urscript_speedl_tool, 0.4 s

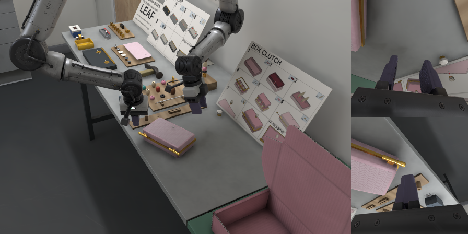R -138 789 1068, 2 99 16, -100 2 3, 0. L 95 779 1141, 25 96 -12, 40 1 92, 42. Base. Camera 871, 0 59 81, 100 -1 0

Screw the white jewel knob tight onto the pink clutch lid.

speedl(in_tool([0.003, -0.023, -0.006, 0.35, -0.75, 0.96]), a=5) # right
rq_move(255) # right
speedl(in_tool([-0.039, 0.080, 0.014, -0.29, 0.19, -1.19]), a=5) # left
rq_move(140) # left
set_base([0.000, 0.000, 0.000])
